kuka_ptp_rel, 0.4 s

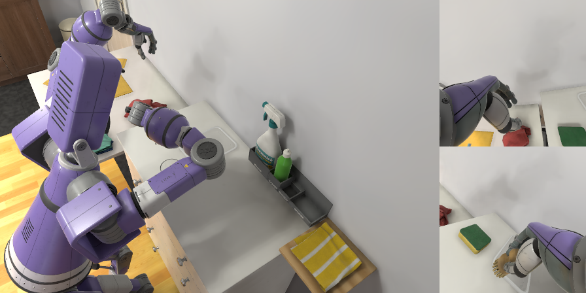R joints 125 10 -88 118 56 -96 97, 436 99 1072, 14 2 -99, 98 15 14, 14, tips 16 28 124, 24 56 125, 6 58 126, -10 43 56. L joints 135 63 -63 97 77 -106 49, 495 340 1270, 3 -8 -100, -94 -34 0, 32, tips 15 -23 124, 23 -70 126, 6 -70 125, -10 -40 66. Torso joints 434. Base. Camera 13 -694 1955, 43 52 -74, 78 -62 2

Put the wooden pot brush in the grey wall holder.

R: PTP_REL {A1 1.51, A2 13.48, A3 -0.02, A4 4.95, A5 1.03, A6 -1.41, A7 -0.61}
R: GRIP(0.2)
L: PTP_REL {A1 0.15, A2 -0.07, A3 0.05, A4 -0.09, A5 0.00, A6 -0.11, A7 -0.04}
